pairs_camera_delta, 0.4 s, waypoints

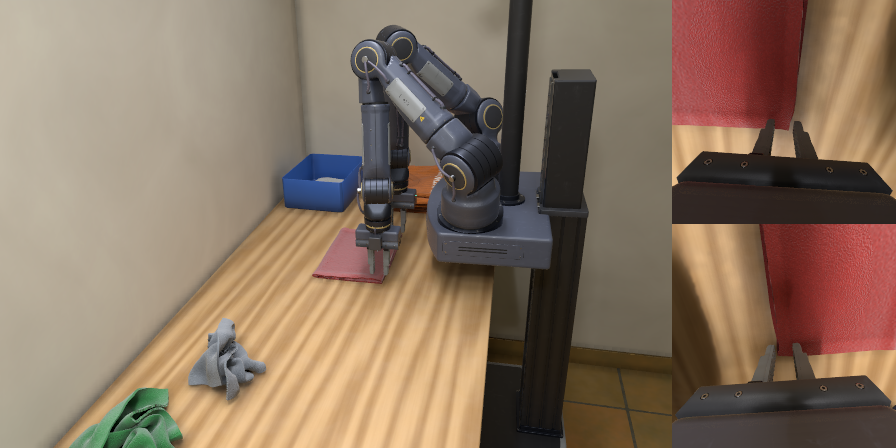R 184 11 1813, 5 91 41, -96 -7 27, 24. L 114 119 1588, 5 91 41, 96 7 -27, 26. Base. Camera 809, -5 -91 -41

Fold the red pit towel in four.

R: position x=-3 y=-39 z=-17 | L: position x=-3 y=-38 z=-18 rotation rx=+0.0 ry=-0.1 rz=-0.1
